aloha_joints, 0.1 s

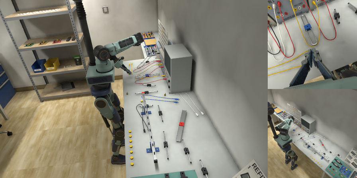R joints -26 85 59 134 -115 104 172, 230 283 56, 64 -9 -77, -15 -99 -1, 3. Torso joints 441. Base. Camera 250 -1471 994, 0 84 -55, 99 -7 -10
[-0.459, 1.482, 1.034, 2.338, -2.002, 1.820, 3.008, 0.02, 0.441, 0.000, 0.000, 0.000]

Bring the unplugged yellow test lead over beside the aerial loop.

[-0.452, 1.524, 1.018, 2.334, -2.042, 1.844, 3.009, 0.19, 0.446, 0.000, 0.000, 0.000]
